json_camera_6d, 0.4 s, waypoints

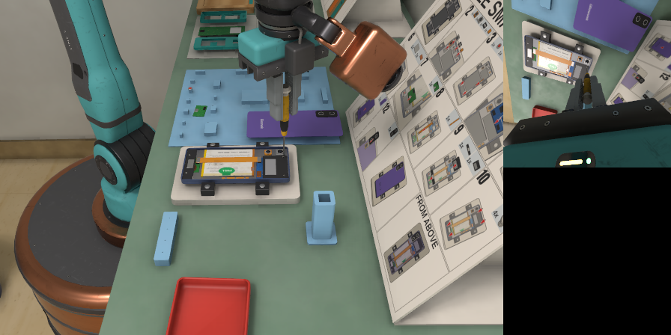R 46 -85 676, 4 75 66, 85 -37 36, 15. Camera 1364, -3 -75 -66
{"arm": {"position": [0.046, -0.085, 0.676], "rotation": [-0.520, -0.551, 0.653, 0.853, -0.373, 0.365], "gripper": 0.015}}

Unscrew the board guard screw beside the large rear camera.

{"arm": {"position": [0.046, -0.085, 0.676], "rotation": [0.498, -0.586, 0.639, 0.866, 0.303, -0.398], "gripper": 0.000}}
